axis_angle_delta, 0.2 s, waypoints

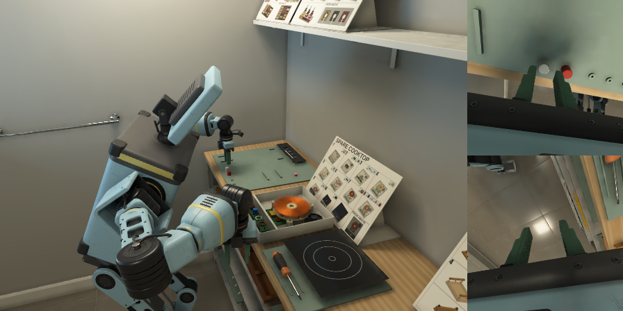R 352 -309 151, -1 1 -100, 100 5 -1, 44. L 279 534 70, 0 0 -100, 31 -95 0, 28. Base. Camera 395 -1115 855, -5 91 -42, 100 3 -4

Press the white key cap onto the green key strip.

left position: -0.3 -0.1 -1.0; rotation: -0.03 0.02 1.00 0.5; gripper: 3.2
base: 0.0 0.0 0.0
